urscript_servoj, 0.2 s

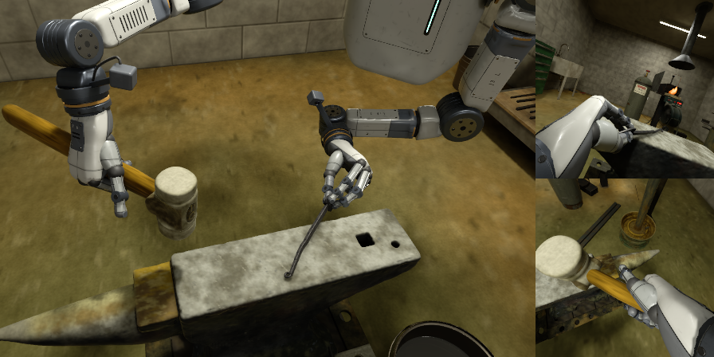R joints 75 35 -64 41 83 -79 11, 562 -258 86, -42 31 -85, 90 0 -44, 0, tips 63 97 78, 21 33 76, 5 30 63, -12 29 56, -27 33 62. L joints 0 0 -69 83 -89 -100 155, 366 8 20, 94 -2 -33, -17 -89 -43, 0, tips 15 -39 124, 24 -52 126, 5 -52 124, -10 -43 56, -22 -41 51. Torso joints 455. Camera 850 93 539, -64 -29 -71, -47 88 6
servoj([1.3046, 0.6102, -1.1165, 0.7108, 1.4462, -1.3751, 0.1883]) # right
rq_move(255) # right
set_thumb([0.063, 0.097, 0.078]) # right
set_index([0.021, 0.033, 0.076]) # right
set_middle([0.005, 0.030, 0.063]) # right
set_ring([-0.012, 0.029, 0.056]) # right
set_little([-0.027, 0.033, 0.062]) # right
servoj([-0.0022, -0.0055, -1.1980, 1.4426, -1.5511, -1.7381, 2.6981]) # left
rq_move(255) # left
set_thumb([0.015, -0.039, 0.124]) # left
set_index([0.024, -0.052, 0.126]) # left
set_middle([0.005, -0.052, 0.124]) # left
set_ring([-0.010, -0.043, 0.056]) # left
set_little([-0.022, -0.041, 0.051]) # left
set_torso([0.455])

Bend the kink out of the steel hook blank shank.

servoj([1.2975, 0.6280, -1.0950, 0.7223, 1.4749, -1.3711, 0.1763]) # right
set_thumb([0.064, 0.096, 0.079]) # right
set_index([0.022, 0.031, 0.066]) # right
set_middle([0.006, 0.033, 0.057]) # right
set_ring([-0.012, 0.032, 0.051]) # right
set_little([-0.027, 0.034, 0.059]) # right
servoj([-0.0289, -0.0147, -1.1609, 1.5524, -1.4731, -1.7119, 2.6790]) # left
rq_move(254) # left
set_thumb([0.018, -0.056, 0.118]) # left
set_index([0.021, -0.042, 0.122]) # left
set_middle([0.005, -0.044, 0.120]) # left
set_ring([-0.010, -0.043, 0.055]) # left
set_little([-0.021, -0.041, 0.051]) # left
